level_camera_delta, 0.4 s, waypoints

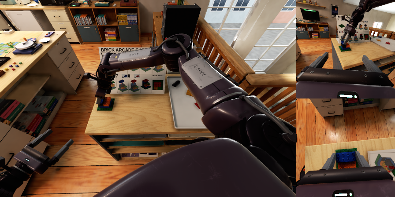R -291 537 435, -46 89 0, 0 0 100, 63. L -377 480 172, 36 19 91, 93 0 -37, 110. Base. Head -31 51. Camera 610, 0 78 63, 100 0 0

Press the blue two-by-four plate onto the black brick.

R501501500500500500490 L500500500500500500500 B500500500 E500500
